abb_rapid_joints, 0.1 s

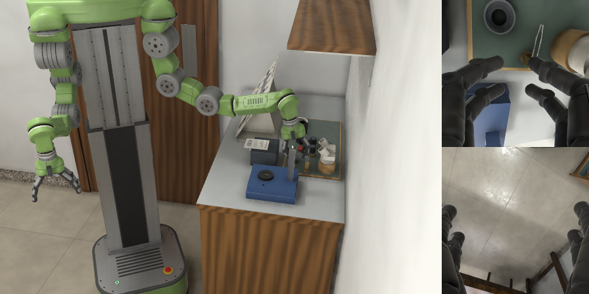R joints 14 -40 71 86 110 159 6, 372 -268 123, 0 0 -100, 0 100 0, 126, tips 18 -74 147, 18 74 147, -18 74 147, -18 -74 147. L joints 56 11 45 49 140 111 -25, 374 670 91, 7 24 -97, 37 89 25, 26, tips 19 21 146, 18 -21 146, -18 -21 146, -18 21 146. Torso joints 838. Base. Camera 1807 -93 1155, -80 24 -54, 30 95 -1
T_ROB_R: MoveAbsJ [13.8,-39.6,70.8,85.6,110.0,159.5,6.1], vmax, fine, tool0;
T_ROB_R: g_MoveTo 126.1;
T_ROB_R: Set_thumb [18.4,-73.8,146.7];
T_ROB_R: Set_index [18.4,73.7,146.7];
T_ROB_R: Set_middle [-18.4,73.7,146.7];
T_ROB_R: Set_ring [-18.4,-73.6,146.7];
T_ROB_L: MoveAbsJ [56.1,10.8,44.8,49.0,139.8,110.6,-25.0], vmax, fine, tool0;
T_ROB_L: g_MoveTo 25.8;
T_ROB_L: Set_thumb [18.6,21.1,146.3];
T_ROB_L: Set_index [18.4,-20.7,146.3];
T_ROB_L: Set_middle [-18.4,-20.9,146.4];
T_ROB_L: Set_ring [-18.4,20.6,146.4];
Set_torso [837.9];
Set_base [0.0,0.0,0.0];

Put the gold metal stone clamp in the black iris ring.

T_ROB_R: MoveAbsJ [13.9,-39.5,70.8,85.5,110.0,159.4,6.1], vmax, fine, tool0;
T_ROB_L: MoveAbsJ [57.6,12.2,42.6,48.1,142.0,105.5,-29.8], vmax, fine, tool0;
T_ROB_L: g_MoveTo 26.0;
T_ROB_L: Set_thumb [18.6,20.7,146.3];
T_ROB_L: Set_index [18.4,-20.2,146.0];
T_ROB_L: Set_middle [-18.4,-21.3,146.5];
T_ROB_L: Set_ring [-18.4,21.3,146.4];
Set_base [-0.1,0.2,0.0];
